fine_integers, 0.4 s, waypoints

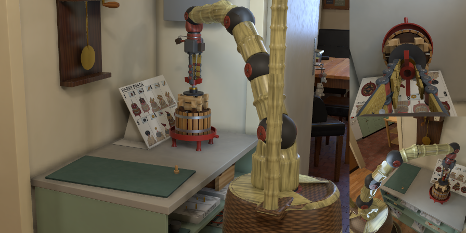R 589 -428 305, 0 0 -100, -1 100 0, 26. Base. Camera -570 1663 715, 50 -83 -24, -86 -52 0
58900,-42821,30501,223,-31413,3,2603,0,0,0

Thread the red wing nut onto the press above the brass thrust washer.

58880,-42898,30310,-146,-31406,-12,6620,9,4,0
